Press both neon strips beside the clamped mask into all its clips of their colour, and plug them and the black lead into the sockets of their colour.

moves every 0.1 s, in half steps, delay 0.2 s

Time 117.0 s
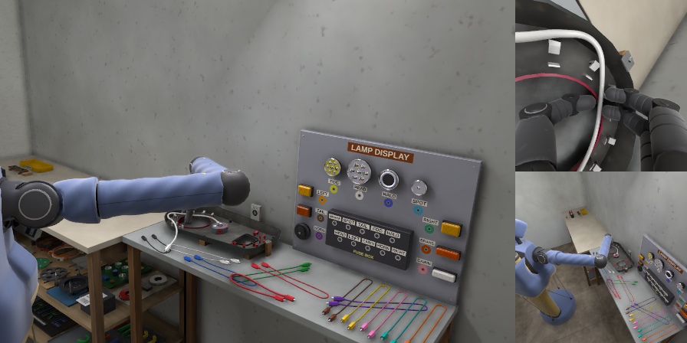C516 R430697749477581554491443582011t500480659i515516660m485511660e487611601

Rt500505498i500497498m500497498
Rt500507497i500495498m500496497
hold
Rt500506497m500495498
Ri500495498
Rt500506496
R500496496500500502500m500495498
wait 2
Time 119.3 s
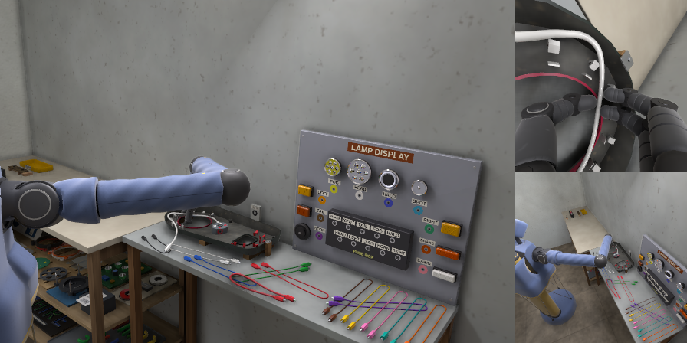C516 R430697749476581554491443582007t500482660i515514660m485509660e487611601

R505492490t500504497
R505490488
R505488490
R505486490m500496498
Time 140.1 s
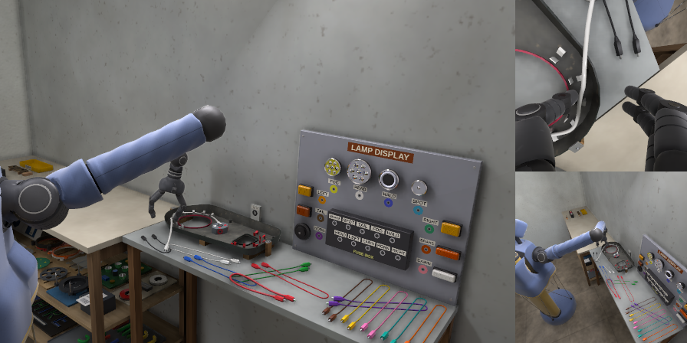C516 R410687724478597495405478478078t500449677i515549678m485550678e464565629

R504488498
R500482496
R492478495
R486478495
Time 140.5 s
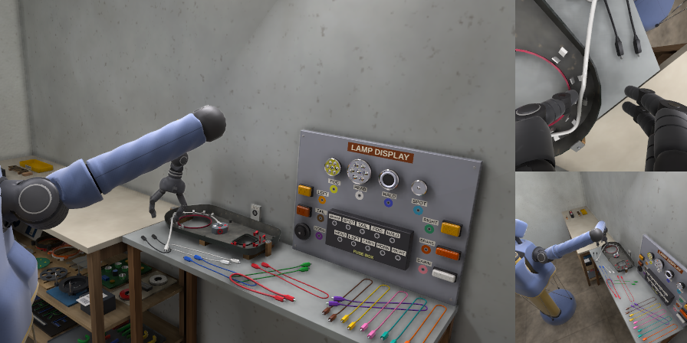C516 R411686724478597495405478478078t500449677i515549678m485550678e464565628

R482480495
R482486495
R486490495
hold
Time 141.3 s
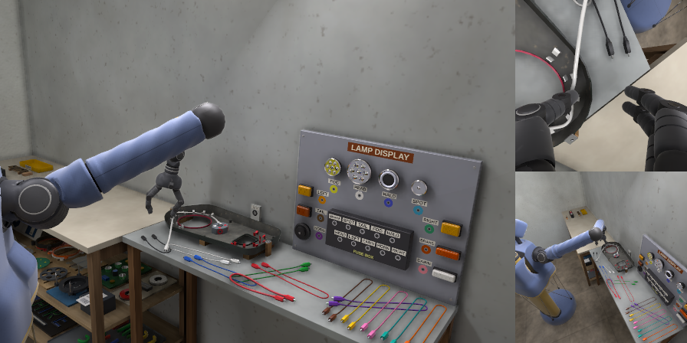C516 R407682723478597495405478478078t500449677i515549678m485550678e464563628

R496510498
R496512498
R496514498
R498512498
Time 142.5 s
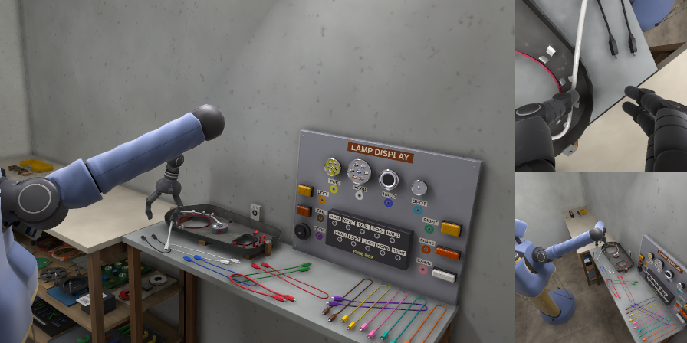C516 R407688723479598495405478478077t500450676i515549678m485550678e463565630

R498500498
Rt500497501
hold
R498494498t500497501
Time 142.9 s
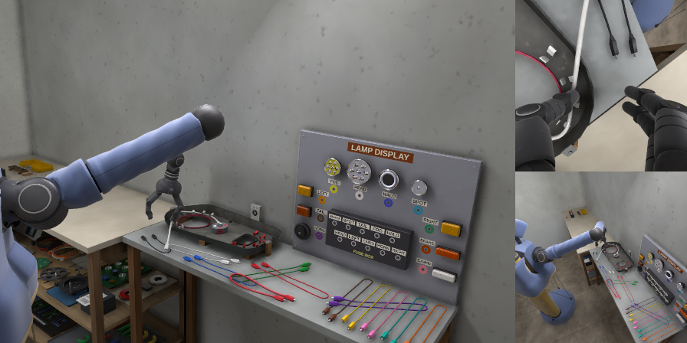C516 R407688723479598495405478478077t500450676i515549678m485550678e463565630

R498488498
R504482500500504502500t500497500
R512476507500510500500
R525480516500522500500t500499500
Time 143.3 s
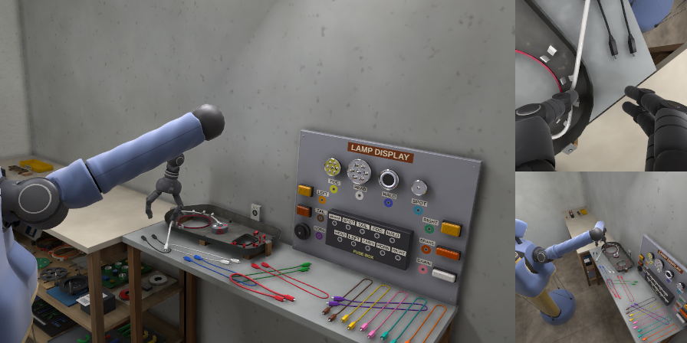C516 R407687723478597495405478478079t500448677i515549678m485550678e463564630

R536488525500534500500t500501500
R552500536502546502500t500502500
R557510540502552502500
R557512538502550502500
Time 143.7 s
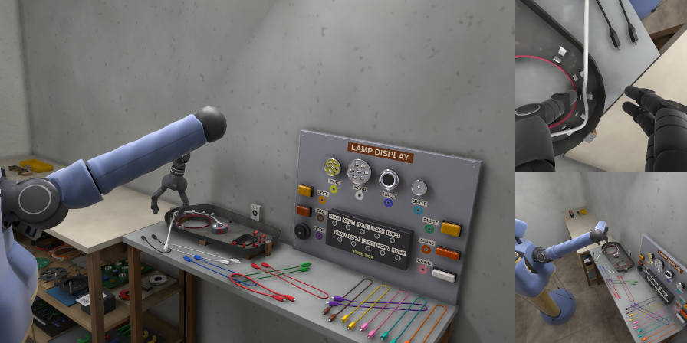C516 R414684728477597499403477497080t500447677i515549678m485550678e465566627

R548508534502544504500
R534506523502532502500
R519502513500520500500
R508498507500510500500
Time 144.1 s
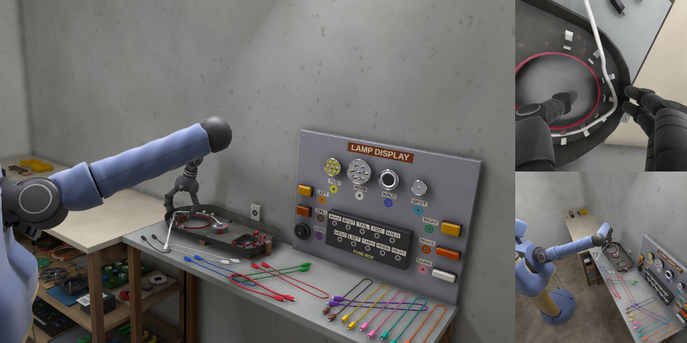C516 R425687737476597508409474532078t500448677i515549678m485550678e470573625

hold
R498496496502500500500
hold
R496496498
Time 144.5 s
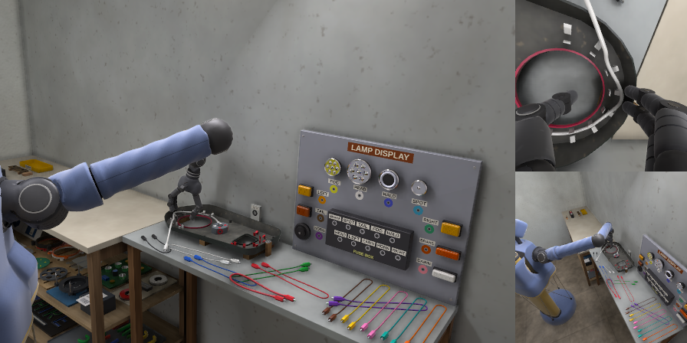C516 R427688738476597510411474538078t500448677i515549678m485550678e470575625

R486492499500498500500
R472488498500494500500e491498515
R454484499500490498500e484492521
R440480500500486500500
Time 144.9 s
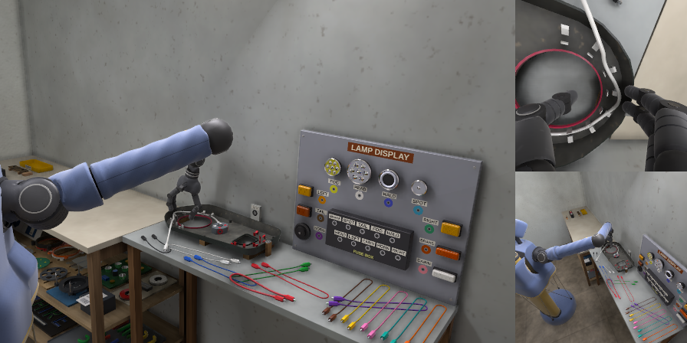C516 R426687738476597510411474536078t500448677i515549678m485550678e471575625

R432478501500484500500
R432478501500484500500
R440484500500486500500
R452492498500488502500
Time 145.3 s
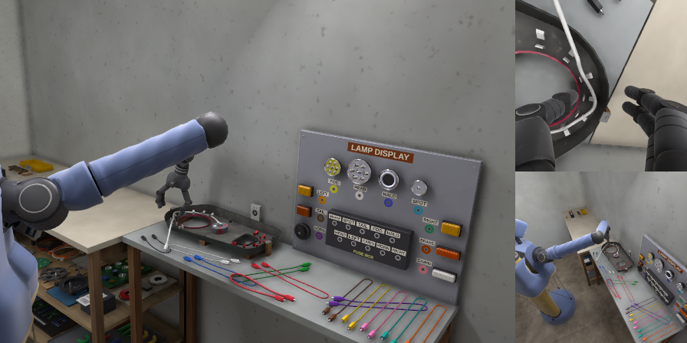C516 R413683739476597507407475527078t500448677i515549678m485550678e466571629

R472502498
R490510497
R500512498
R504510498
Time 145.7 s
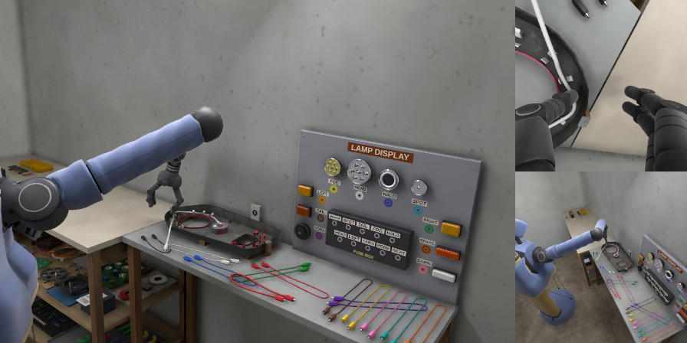C516 R404683739475597505406474520078t500449677i515549678m485550678e462567634

R506506496
R508506497
R508504497
R508504497
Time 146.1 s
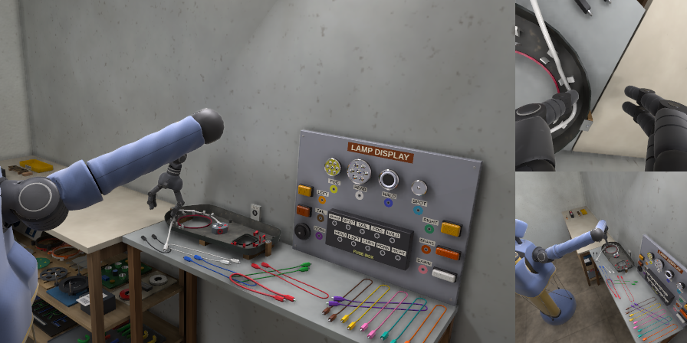C516 R405686739474597505406474520077t500450677i515549678m485550678e462568634

R504502498
R502502498
hold
hold
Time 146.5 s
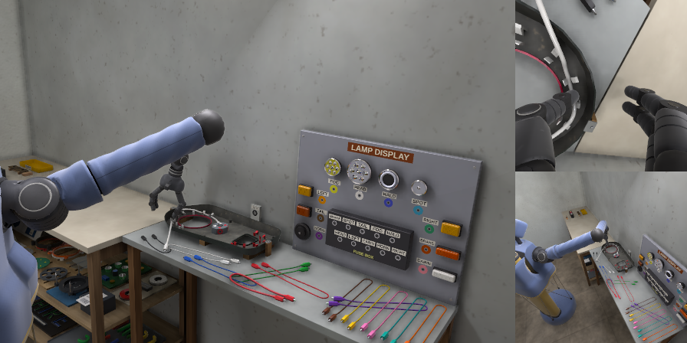C516 R407687739474597505406474521077t500450677i515549678m485550678e463569634

R498498498502498500500t500498499
hold
R498498498500500500500t500497500
R498496498
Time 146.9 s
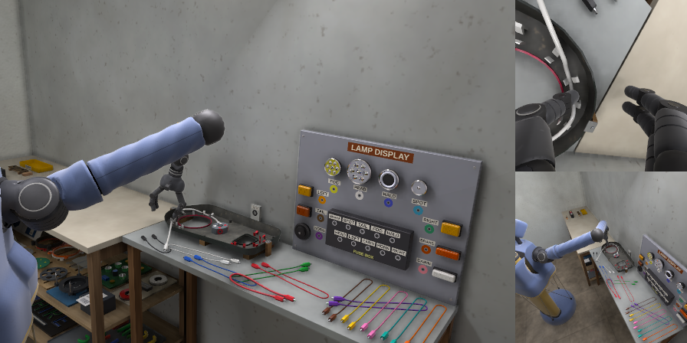C516 R407687739475597506405474520077t500450676i515549678m485550678e463569633

R498490498
R498482498
R498472504502502500500t500501500
R499466514504508498500
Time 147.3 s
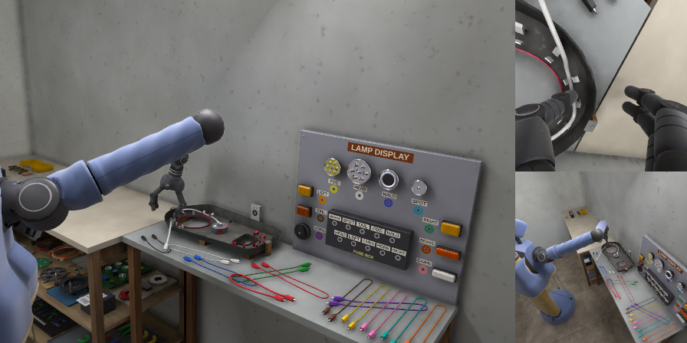C516 R407687739475597505406474520079t500448676i515549678m485550678e463569633

R504472526508516497500
R509480537510522495500
R515486543512524495500
R515490541514524495500
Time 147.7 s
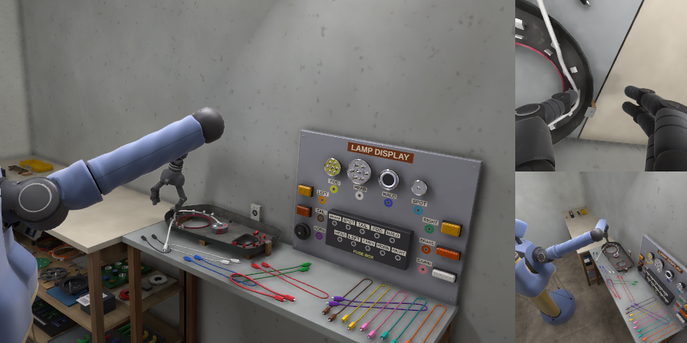C516 R408681744477597511407475527078t500448676i515549678m485550678e463568632

R510492531512518497500
R505492518508512499500
R501492508
R500494500502502500500
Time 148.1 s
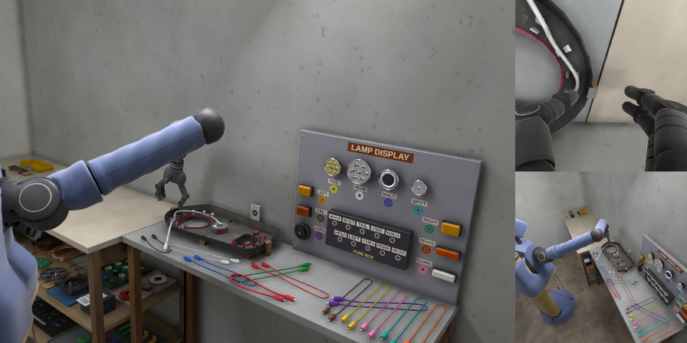C516 R411680753482596522411474539078t500449676i515549678m485550678e463568633

hold
hold
R506498494499490492500
R517500489497476484500
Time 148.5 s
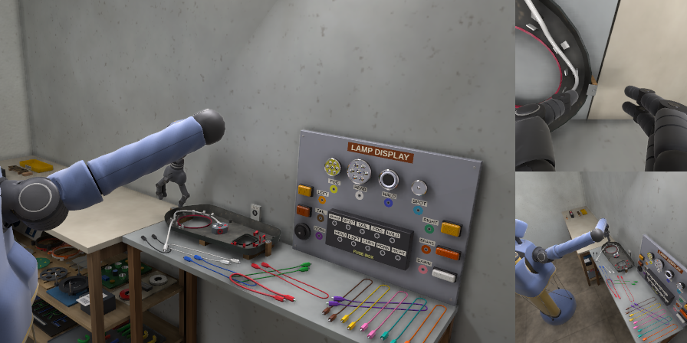C516 R412679753483596524412474540078t500449676i515549678m485550678e463569632

R529502484494458477500e470472526
R542504477490444471500
R548506475486438469500
R548506475482438469500
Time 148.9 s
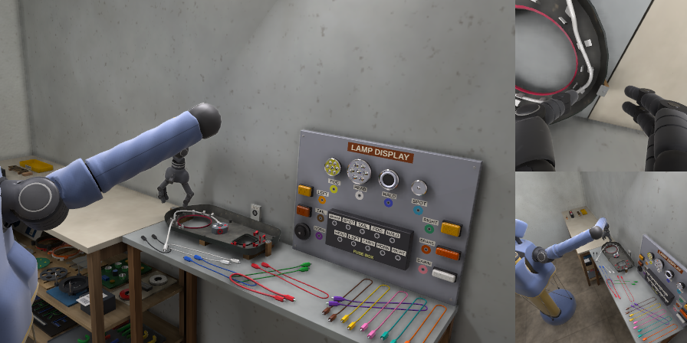C516 R417681751490598517403487519078t500449676i515549678m485550678e460564635

R540508479484448475500
R529512484487462481500
R519516487493480489500
R509518493
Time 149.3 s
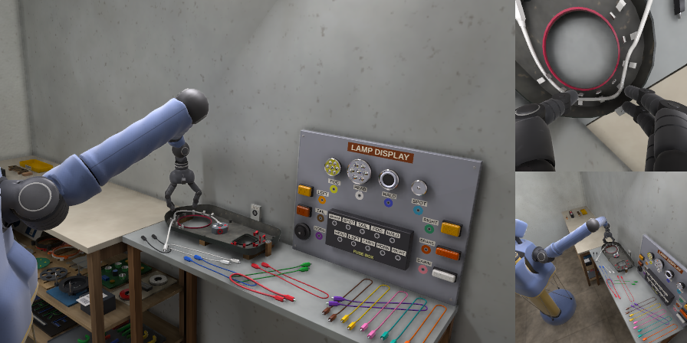C516 R427683746505600505403506477078t500449676i515549678m485550678e448553642

R505514492498506498500
R505508490500512500500
R505504490500516500500
R507506488500520498500
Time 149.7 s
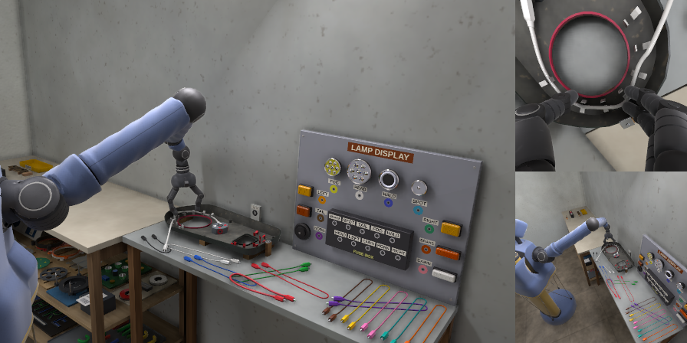C516 R430687745508600502404508474079t500449676i515549678m485550678e446553645

R507508488500522498500m500499501
R507506488500522498500
R505506488500524498500
R501506488500524500500
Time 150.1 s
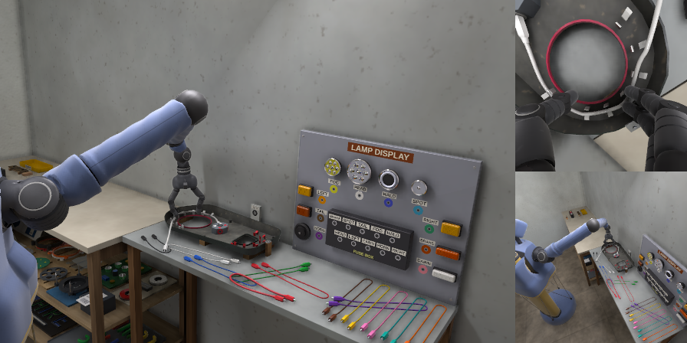C516 R432688743508600501401508488078t500449676i515549678m485549678e448555644

R499504490500518500500
R501504492500512498500
R500502496500508498500
hold
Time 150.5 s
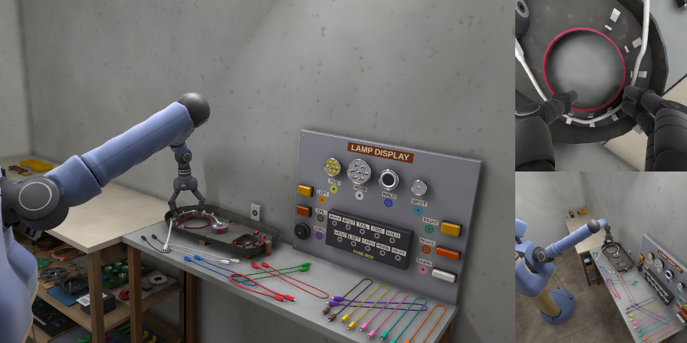C516 R432690741508600500400508503078t500449676i515549678m485549678e449557643

hold
hold
R498490496
R498480496
R498470498
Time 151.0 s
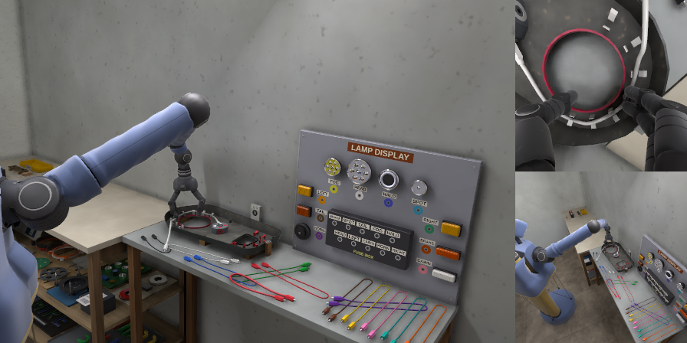C516 R432690741508600500400508505079t500449676i515550678m485550678e450557643

R498468498500502500500
R498480496502504500500
R498494494504506502500
R498504494504506502500
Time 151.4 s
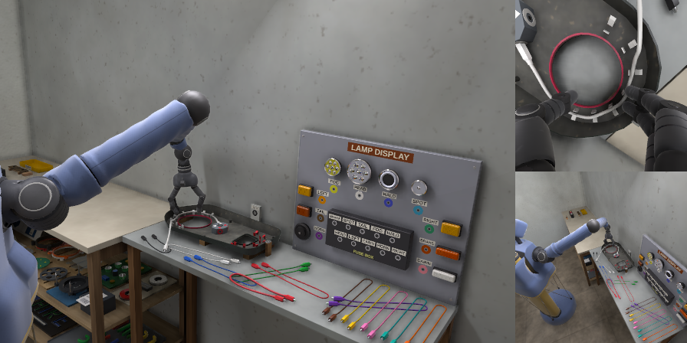C516 R432685741508600500401508506079t500449676i515550678m485550679e449555642

R500506494504506502500
R498506494504506502500
R498506494504506504500
R498506494504506504500
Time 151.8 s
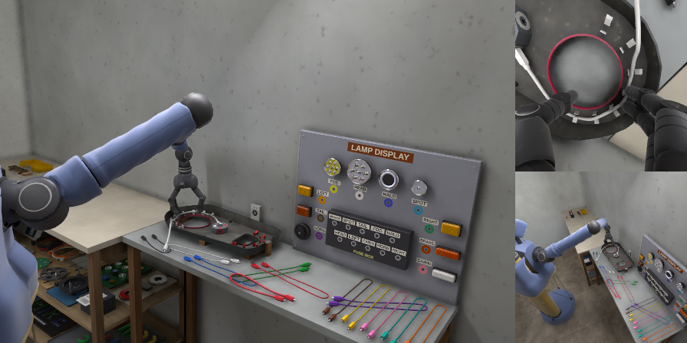C516 R433686740507600503401506511079t500449676i515550678m485550679e452557639

R500506494504508502500
R500506494504508502500
R498506494504506502500
R499508492506506502500
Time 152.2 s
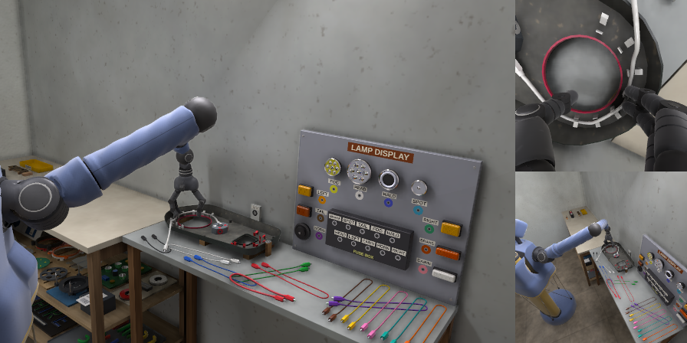C516 R433688739505600505401504517079t500449676i515550678m485550679e456559637

R499506492506508502500
R501506492506510502500
R499504492510512501500
R495504492510512499500m500499499
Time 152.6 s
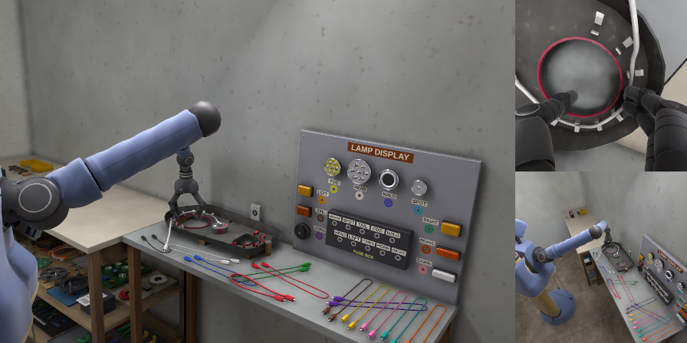C516 R433690738503600508403501522079t500449676i515549678m485550679e460563634

R492504493508512497500
R492500497502510498500
R494492500494506500500
R498478502486502501500i500504501
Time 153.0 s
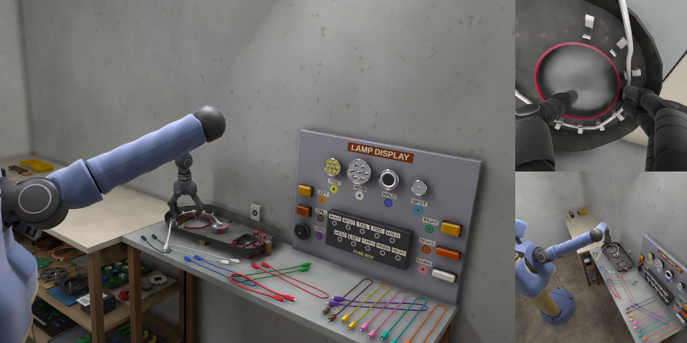C516 R432691737503599514405499531077t500449676i515547677m485549678e464566629

R498466500482500503500i500504501
R500466498484500505500i500501500
R500474498490500503500
R500484498
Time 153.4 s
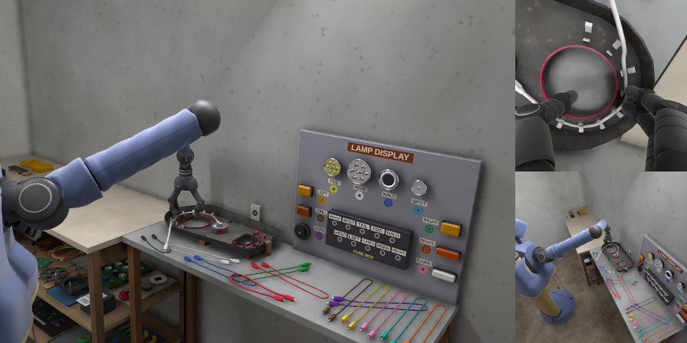C516 R431687737501600504405500532078t500449676i515550678m485549678e459562634

R498492498498500500500
hold
hold
R497494484504498500500t500504499i500496499m500496498e519516485
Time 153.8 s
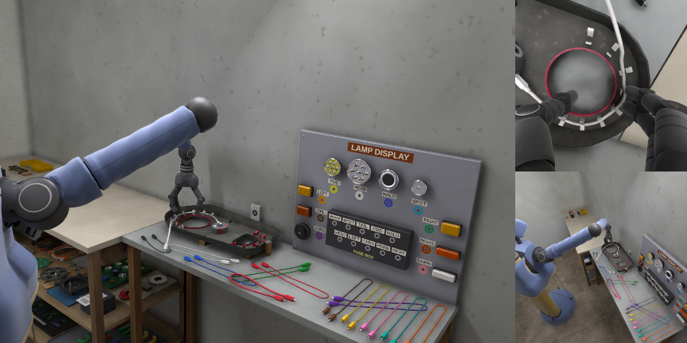C516 R432684737500600500405500532078t500449676i515550678m485549678e457559636

R494492467508496501500t500510491i500488487m500488486e537522463
R494490449512492501500t500512486i500488486m500486483e550526442
R490488439512490499500t500512484i500488485m500488486e557532430
R487490435514490499500t500510490i500490492m500490494
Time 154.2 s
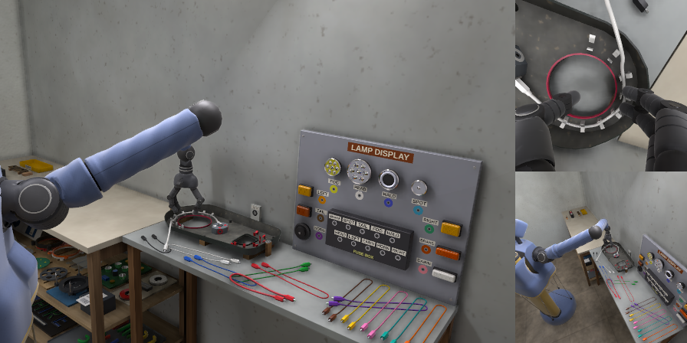C516 R431684733500600504405499530062t500456672i515541672m485540670e461561631

R488494445512492499500t500507495i500489496m500490498
R491496457508494499500i500491498m500494499
R491498465504496500500t500503499i500494499m500494499e530544468
R492498467504496500500t500505500i500495500m500496500e532556468
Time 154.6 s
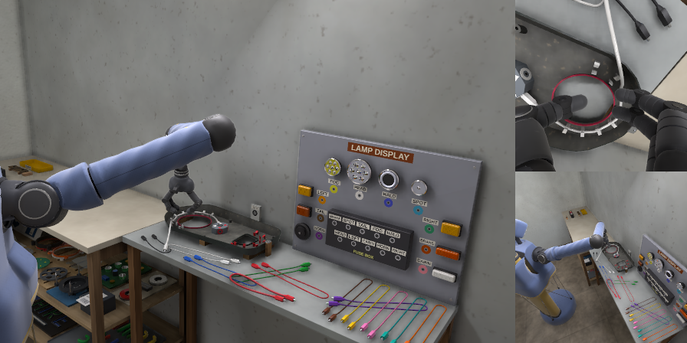C516 R429682721500599514403497523037t500468659i515528661m485527660e473570615

R495498466506496498500t500508500i500497500e531558466
R495496464506496498500t500503500i500500499m500501500
R493496465506494498500t500499500i500499500m500499500
R493496465504494498500t500499500
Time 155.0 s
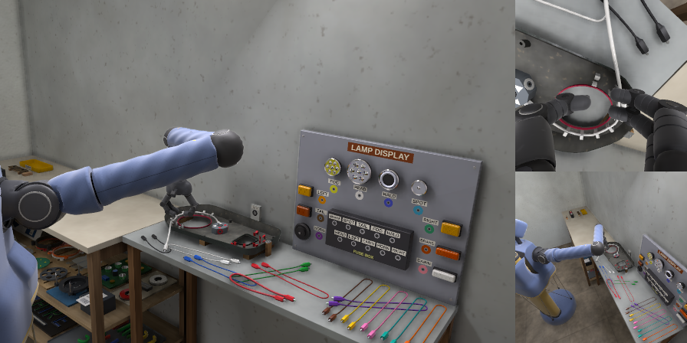C516 R428683714500598519402496520026t500474659i515523660m485523660e480580606

R494498467504496498500t500501499i500497500m500497499
R496498474504498500500t500502500i500499500m500499500e520572475
R498498478502498500500t500503499i500498499m500498499e513556483
R497496482502498498500t500501500i500501500m500500501e509540487
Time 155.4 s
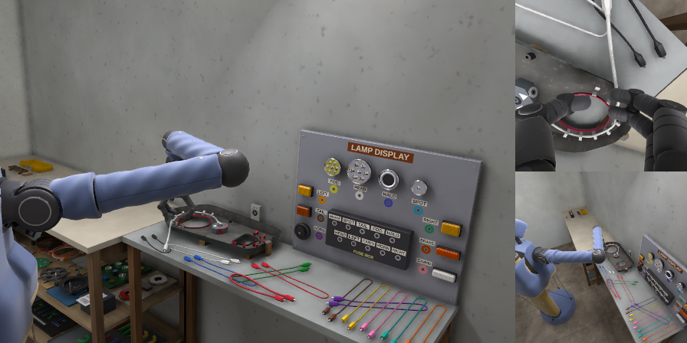C516 R427682707500597523401496516025t500474658i515521660m485522660e486594599

R491498485502498498500t500502500m500501500e505526492
R489496487502498498500t500501501e503500490
R493496485502498498500m500501500
R495496484504498498500
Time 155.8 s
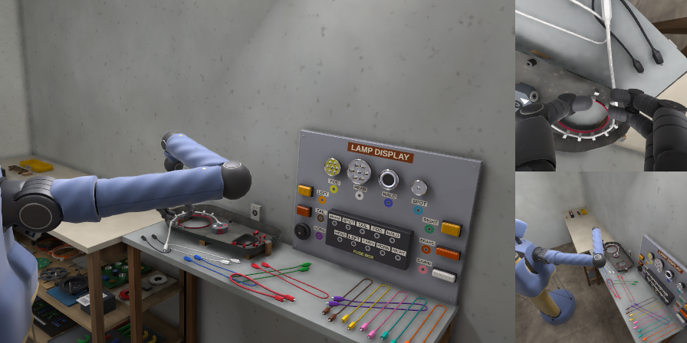C516 R426682704499597525401496514023t500476658i515522660m485522660e488603596

R497496484
R497496484502498500500
R495498484502496500500
R495496484504498500500
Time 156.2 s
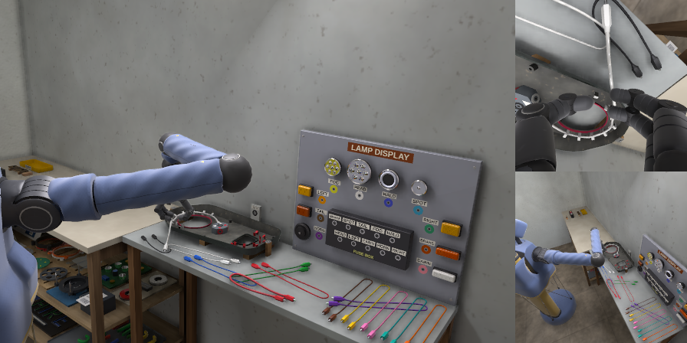C516 R425682701500596527401497513023t500476659i515522660m485522660e488596592

R495496484504498500500
R495496484
R495496484502498500500
R495496484504498500500
